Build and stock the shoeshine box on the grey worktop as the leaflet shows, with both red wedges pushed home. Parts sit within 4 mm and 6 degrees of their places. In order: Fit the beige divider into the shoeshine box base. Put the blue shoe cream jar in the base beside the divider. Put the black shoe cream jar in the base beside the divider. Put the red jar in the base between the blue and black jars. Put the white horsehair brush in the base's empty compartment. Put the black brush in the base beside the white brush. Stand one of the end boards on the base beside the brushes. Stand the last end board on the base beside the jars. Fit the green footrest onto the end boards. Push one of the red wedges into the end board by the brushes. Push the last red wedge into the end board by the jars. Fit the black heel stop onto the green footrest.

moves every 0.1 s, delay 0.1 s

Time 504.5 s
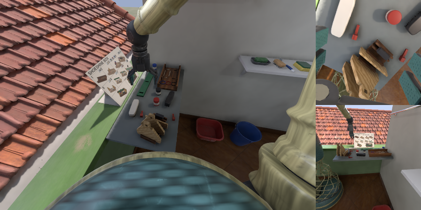C550 R479591367500600500600500504112e556466305

hold
B500500498
B499500491
B498500482
B498500473
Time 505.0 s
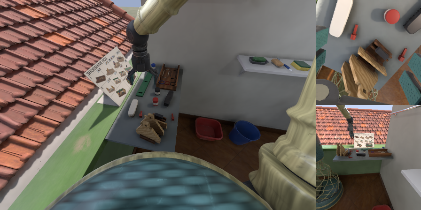C550 R479591367500600499600500504112e556466305

B498500465
R501500500 B497500457
R501500500 B496500449
B495500443
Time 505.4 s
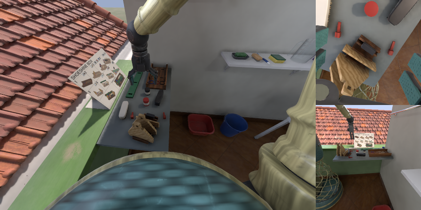C550 R479591367500600499600500504112e555466306

R501499499 B494500437
B494500431
B494500427
R500500500 B494500424
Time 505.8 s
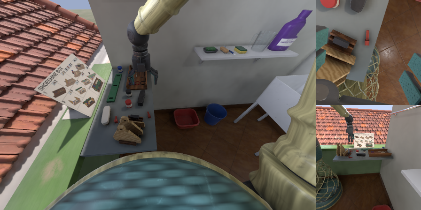C550 R479591367500600500600500504112e554466307

B494500421
B493501419
B493501419
B493500420
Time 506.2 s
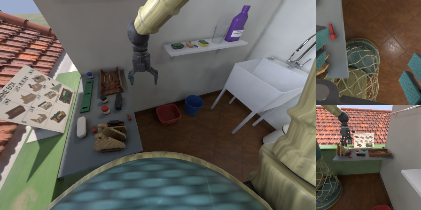C550 R479591367500600499600500504112e554466307

R500500500 B493501421
B494500424
B494500428
B494500432
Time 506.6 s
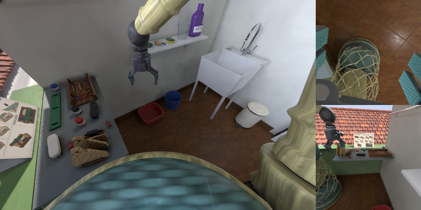C550 R479591367500600499600500504112e554466307

B495500437
R499499499 B495500442
R499500500 B496500450
B497500457
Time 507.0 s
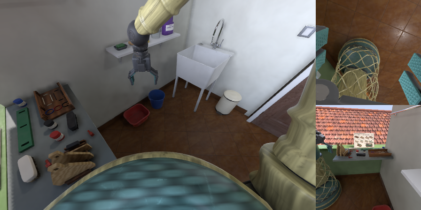C550 R479591367500600499600500504112e555466306

R498500500 B497500465
B497500473
B498500482
R498500500 B499500492
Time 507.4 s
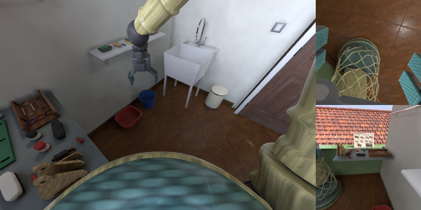C550 R479591367500600500600500504112e556466306

hold
hold
hold
hold
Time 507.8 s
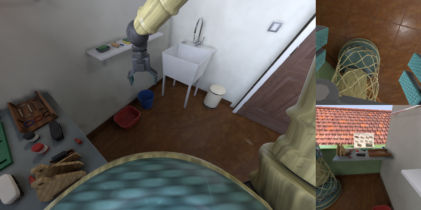C550 R479591367500600500600500504112e556466305

hold
hold
hold
B505500500
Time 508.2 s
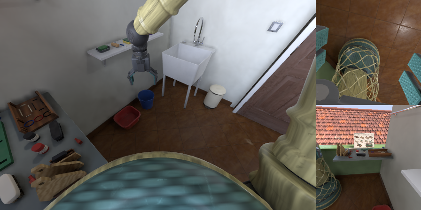C550 R479591367500600500600500504112e556466305

B514500500
B523500501
B532500503
B540500504
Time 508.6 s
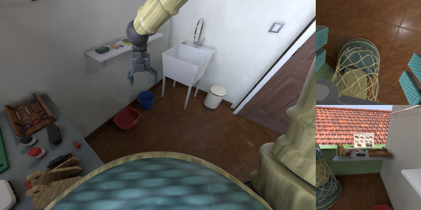C549 R479591367500600500600500504112e556466303

B546500503
B552500503
B558500504
B563500504
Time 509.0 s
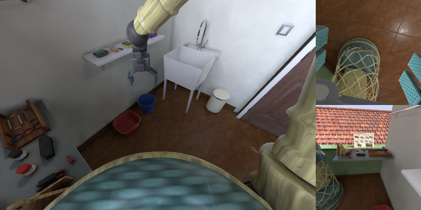C549 R479591368500600500600500504112e556466302

B565500504
B566501504
B566501504
B565500502
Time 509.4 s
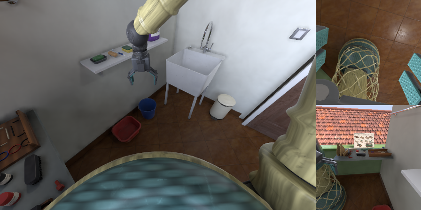C550 R478591367500600500600500504112e556466301

B562500501
B558500503
B552500503
B546500503
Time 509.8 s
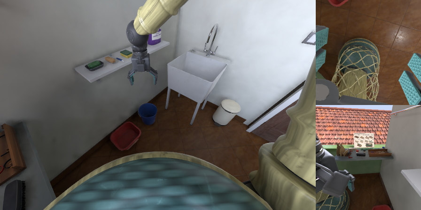C550 R479591367500600499600500504112e556466302

B539500503
B531500502
B523500501
B513500500
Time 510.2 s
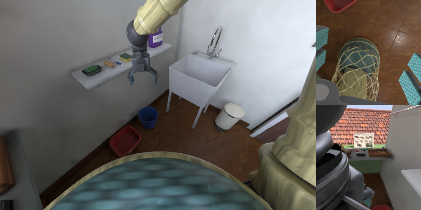C550 R479591367500600499600500504112e556466303

B505500501
B501500504
B500500510
B501500517
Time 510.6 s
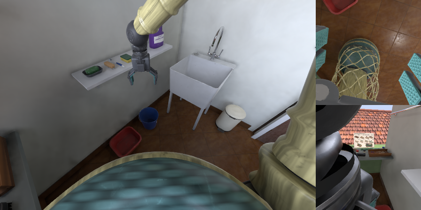C549 R478591367500600500600500504112e556466305

B502500524
R499500500 B503500531
B503500538
R498500500 B503500544
